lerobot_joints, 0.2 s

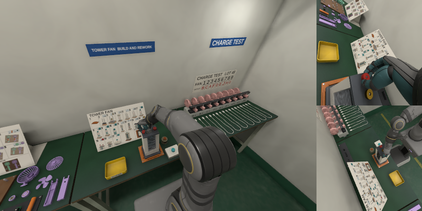R joints -8 0 -11 120 40 37 -68, 453 58 252, -2 0 -100, 80 60 -1, 14, tips 12 25 104, 20 52 105, 6 52 105. Torso joints 570. Base. Camera 20 128 776, 75 -29 -60, -36 -93 0
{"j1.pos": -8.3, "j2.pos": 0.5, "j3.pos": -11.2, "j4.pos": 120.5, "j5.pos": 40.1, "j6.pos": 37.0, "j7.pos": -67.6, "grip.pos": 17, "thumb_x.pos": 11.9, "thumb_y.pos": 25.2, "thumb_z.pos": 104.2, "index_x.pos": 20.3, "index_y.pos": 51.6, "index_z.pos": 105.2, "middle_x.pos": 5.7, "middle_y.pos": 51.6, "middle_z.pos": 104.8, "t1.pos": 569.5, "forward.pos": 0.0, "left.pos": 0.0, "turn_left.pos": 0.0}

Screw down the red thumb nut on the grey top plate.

{"j1.pos": -8.5, "j2.pos": -4.4, "j3.pos": -4.7, "j4.pos": 125.9, "j5.pos": 15.9, "j6.pos": 23.2, "j7.pos": -23.4, "grip.pos": 0, "thumb_x.pos": 14.4, "thumb_y.pos": 38.5, "thumb_z.pos": 100.3, "index_x.pos": 18.9, "index_y.pos": 45.0, "index_z.pos": 102.5, "middle_x.pos": 5.3, "middle_y.pos": 45.9, "middle_z.pos": 102.4, "t1.pos": 569.4, "forward.pos": 0.1, "left.pos": 0.1, "turn_left.pos": 0.0}
